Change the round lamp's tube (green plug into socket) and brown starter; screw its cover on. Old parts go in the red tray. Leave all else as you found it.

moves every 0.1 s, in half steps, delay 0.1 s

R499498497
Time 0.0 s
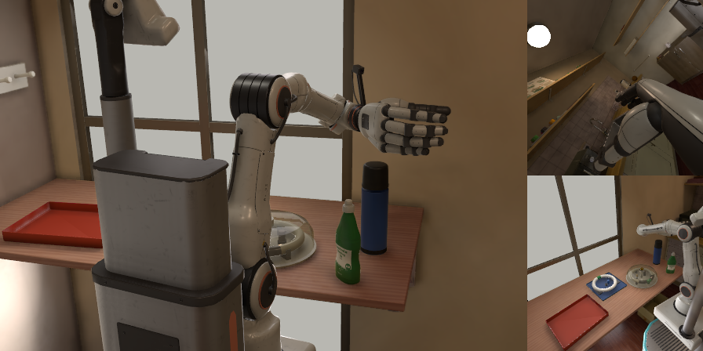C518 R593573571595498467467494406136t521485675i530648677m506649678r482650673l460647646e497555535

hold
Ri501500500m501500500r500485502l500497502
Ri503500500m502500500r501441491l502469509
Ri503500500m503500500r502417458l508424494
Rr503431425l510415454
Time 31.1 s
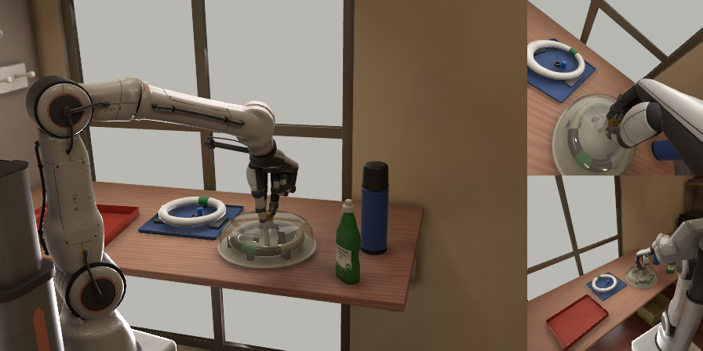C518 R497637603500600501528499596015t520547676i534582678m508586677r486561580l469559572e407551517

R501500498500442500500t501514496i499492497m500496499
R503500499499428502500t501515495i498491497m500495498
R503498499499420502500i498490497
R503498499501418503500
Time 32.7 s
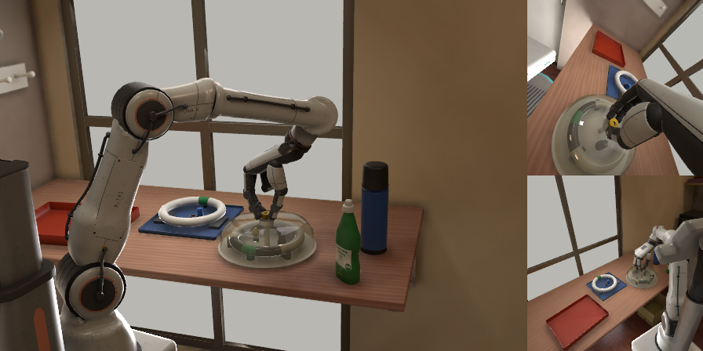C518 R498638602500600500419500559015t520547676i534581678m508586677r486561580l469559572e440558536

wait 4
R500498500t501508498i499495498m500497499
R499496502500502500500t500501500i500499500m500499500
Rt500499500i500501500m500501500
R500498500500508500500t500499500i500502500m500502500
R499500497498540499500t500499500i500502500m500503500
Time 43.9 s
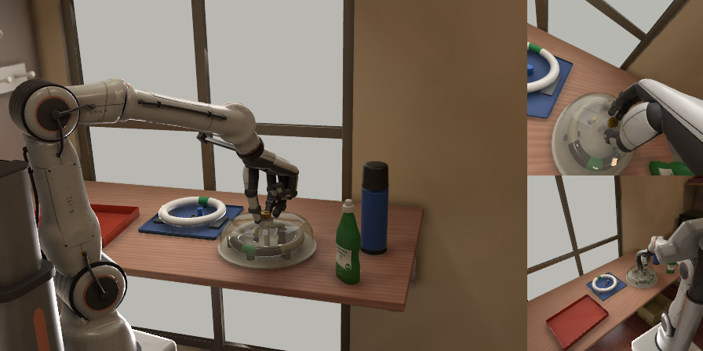C518 R497638603499600500569501573034t522539677i534594678m509594677r486557594l470556584e400552511

R500500500499546497500
R500498500497546497500
R500498500497546497500
R500498500499546497500
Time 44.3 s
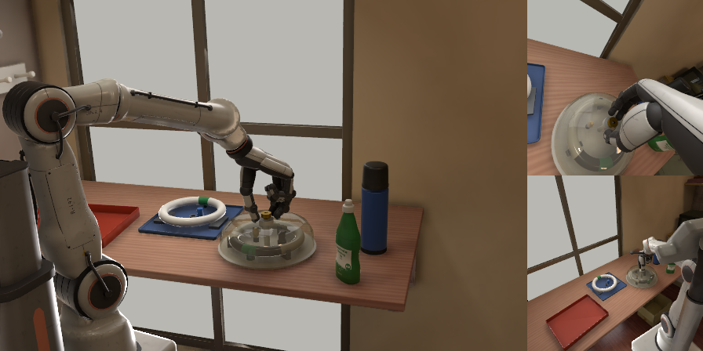C518 R497638603499600500589500546034t522539677i534594678m509594677r486557594l470555585e401552510

R500498500498554499500
R502498501496566498500
R502498501496578498500
R502498501496588498500
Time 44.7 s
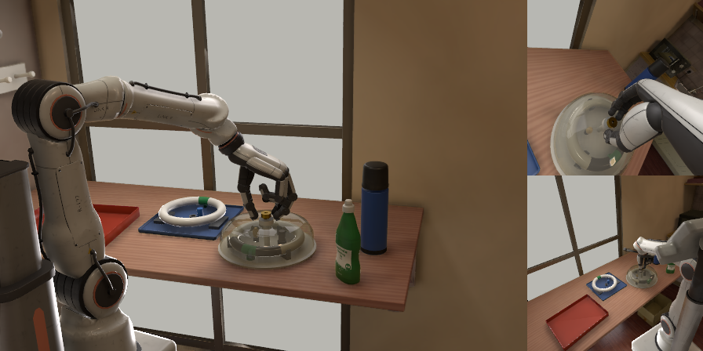C518 R497637603500600501600500502034t522539677i534594678m509594677r486557594l470555585e407551515

R502498501496596498500
R501500503496598498500
R499500502497600501500
R499500502497600501500
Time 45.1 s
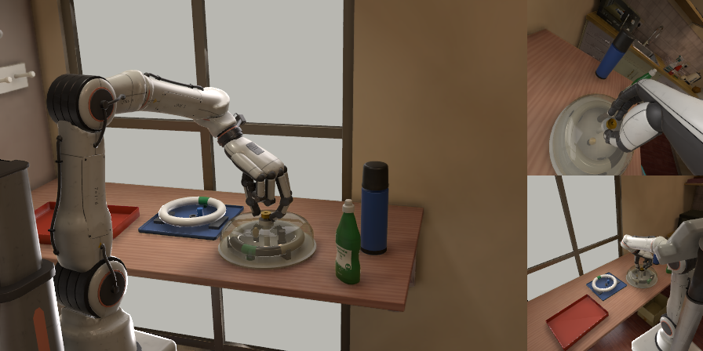C518 R498637603501600501577500436034t522539677i534594678m509594677r486557594l470555585e419553534

R500502500497596501500
R500502500497562503500
R500502500498526504500
hold
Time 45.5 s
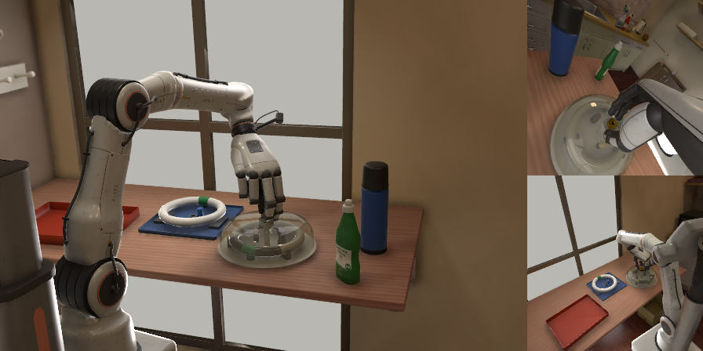C518 R498637604501600500531500405034t522539677i534594678m509594677r486557594l470555585e427558547

hold
Rt499502500i500499500m500499500
Rt499505500i500496500m500496500
hold
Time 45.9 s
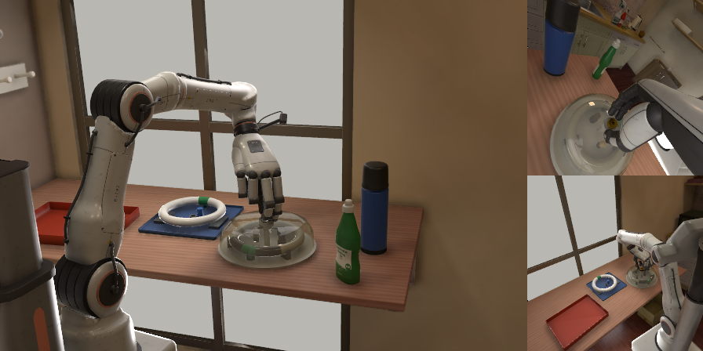C518 R498638604500600500531500405031t521541677i534593678m509593677r486557594l470555585e428558547

Rt500504500i500496500m500496500
Rt500504500i500496500m500496500
Rt500504500i500496500m500496500
Rt500504500i500496500m500496500
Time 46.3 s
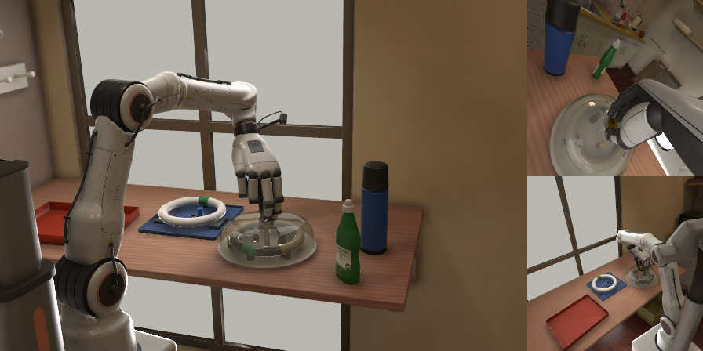C518 R497638604500600500531500405021t521545677i534587678m509587677r486557594l470555585e428558547

Rt500499500i500496500m500496500
Ri500496500m500496500
Ri499498500m500501500
Rt501509498m500499499r500500499l500500499
Rt501515496i499495498m500495497r500500496l501501497
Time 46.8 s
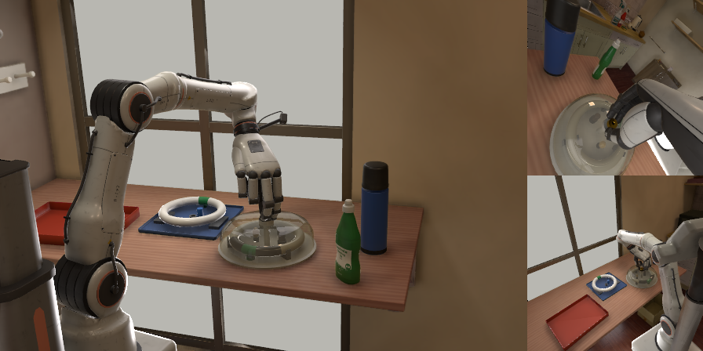C518 R498638603500600500531500405018t521545677i534584678m509586678r486557594l470555584e428558547

Rl501501496
Rt501512497i499494498r500500496l501501496
Rr500500496l501501496
Rr500500496
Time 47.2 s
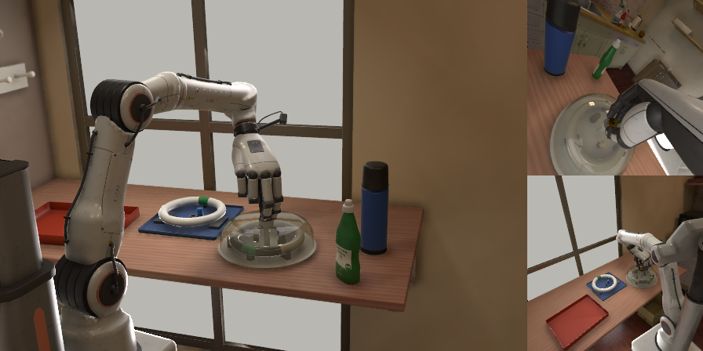C518 R497638604500600500531500405016t521547676i534584678m509585677r486557588l470557579e428558547

Rr500501496l500501497
R499498497500494500500r500501496l500501497
R499498497500462500500
R500498496500424500500r500501496l500501497
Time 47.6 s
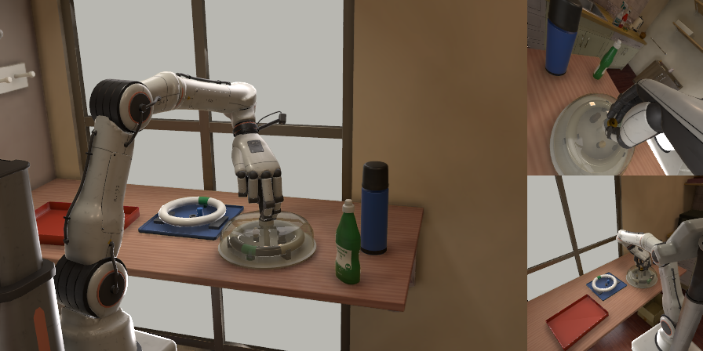C518 R497638604499600500541500409016t521547676i534584678m509585677r486558584l470558575e426557545

R498498495500404500500t501512496l500501497
R498500495501398498500t501515496i499494498m500495498r499501497
R498500495503398499500t501517495i499493497m500494498r499502498l500501499
R498500495502400501500t501518495
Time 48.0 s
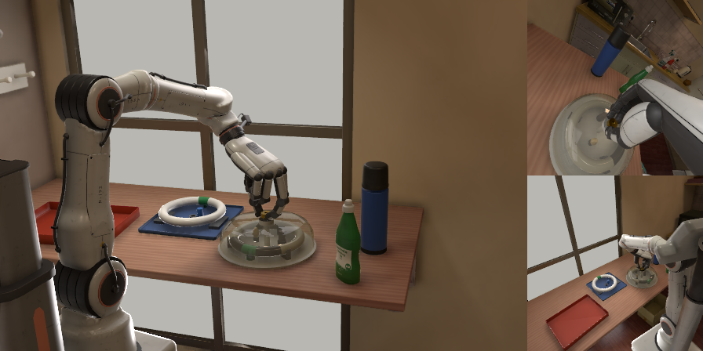C518 R497637604500600499592500460015t522547676i534583678m509584677r486559580l469559573e413552525

R498502495502406501500r500502499
R498502495504414500500r500502499
R499502493504426500500
R498502495503440499500
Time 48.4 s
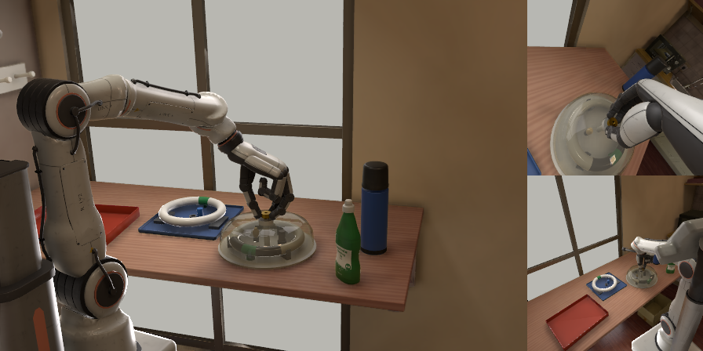C518 R497637603500600499597500523015t522548676i534584677m509585677r486561579l469560572e404552511

R500502496503450499500
R500502496504454502500
R500502496504454502500
R500504496502454501500
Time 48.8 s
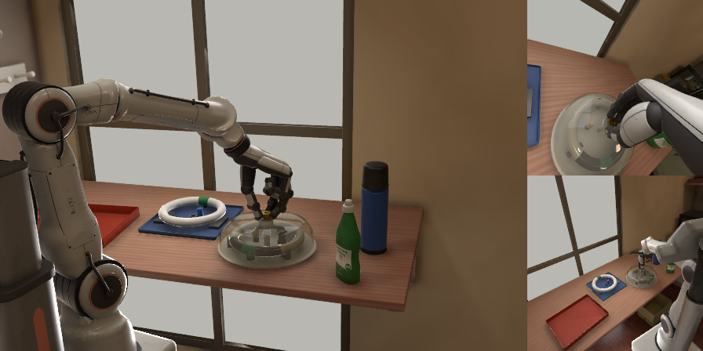C518 R497637603500600500582500557015t522549676i534585677m509585677r486561579l469560572e400552509

R499502497502456501500
R499502497502458501500t500514495i498491497m499492497
R499502497501458503500
R499502497501456503500
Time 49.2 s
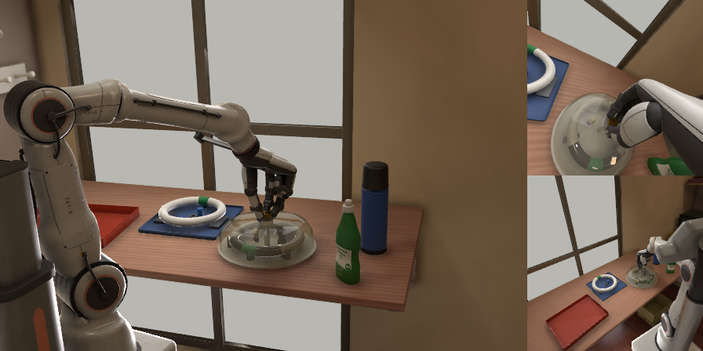C518 R497637603501600500560499580015t521549676i534585677m508586677r486561579l469560572e401552512

R501502498501450503500
R501500498504448502500
R501500498503448503500
R501500498501444503500
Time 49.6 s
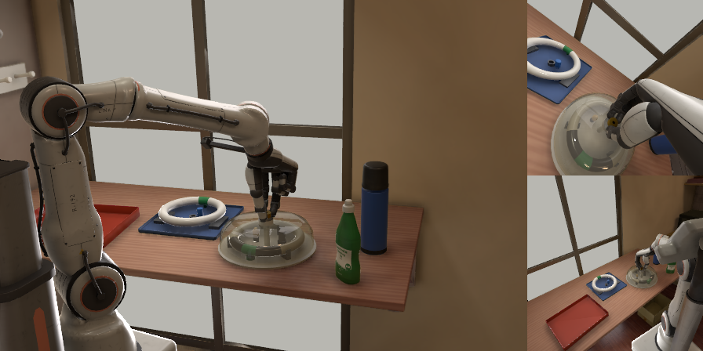C518 R498637602501600501526499597015t521549676i534584677m508585677r486561579l469560572e407551517

R500500500501434503500
R500500500501426503500
R501498498500418504500
R501498498498412504500t502516496i498492498
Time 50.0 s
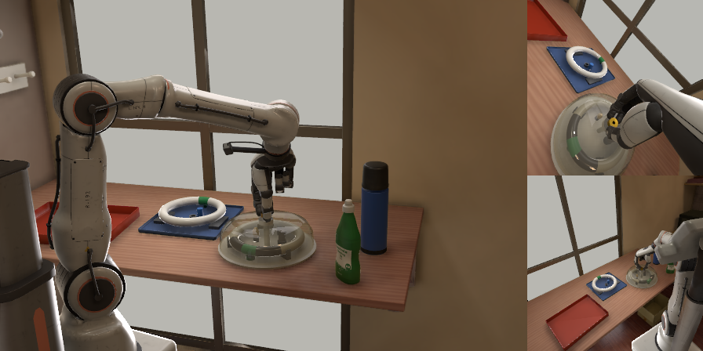C518 R498637602502600501472499596015t520548676i534584677m508585677r486561579l469560572e422552525

R502498501498410504500
R502498501498406504500
R502498501498430504500
R502498501498468504500
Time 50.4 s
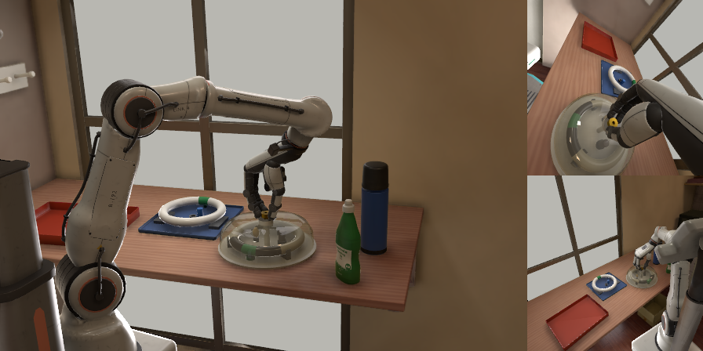C518 R498637602501600502421500561015t521548676i534584678m508585677r486561579l469560572e438558535

R500498500
hold
Rt501512497i498493498m500494498
Rt501506498i499497499m500497499
